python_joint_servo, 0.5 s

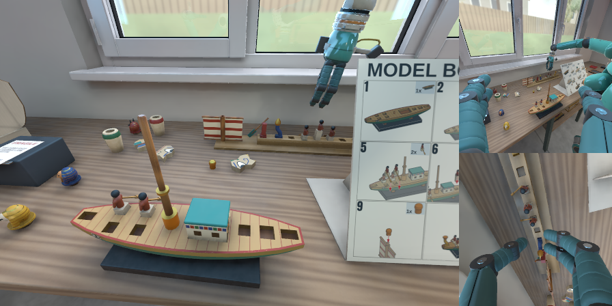R joints 86 76 -85 78 100 -68 -124, 551 -409 158, 13 4 -99, -79 60 -8, 23, tips 0 -21 145, 12 20 147, -12 20 146. L joints 8 45 63 123 -51 90 -116, 278 354 433, 51 -86 -11, -86 -51 -1, 126, tips 0 75 145, 12 -74 147, -12 -74 147. Torso joints 476. Base. Head -20 33. Camera 192 -31 289, 79 -29 -55, -34 -94 0
right.servo_j([1.497, 1.318, -1.485, 1.360, 1.750, -1.182, -2.156])
right.gripper.move(0.023)
right.move_thumb(0.000, -0.021, 0.145)
right.move_index(0.012, 0.020, 0.147)
right.move_middle(-0.012, 0.020, 0.146)
left.servo_j([0.131, 0.781, 1.108, 2.153, -0.893, 1.573, -2.020])
left.gripper.move(0.126)
left.move_thumb(0.000, 0.075, 0.145)
left.move_index(0.012, -0.074, 0.147)
left.move_middle(-0.012, -0.074, 0.147)
torso.move(0.476)
base.move(0.000, 0.000, 0.000)
head.move(-0.349, 0.577)

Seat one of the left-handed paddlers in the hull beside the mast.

right.servo_j([1.401, 1.134, -1.451, 1.038, 1.827, -1.221, -2.536])
right.gripper.move(0.024)
right.move_index(0.012, 0.020, 0.146)
left.servo_j([0.131, 0.780, 1.107, 2.152, -0.894, 1.573, -2.021])
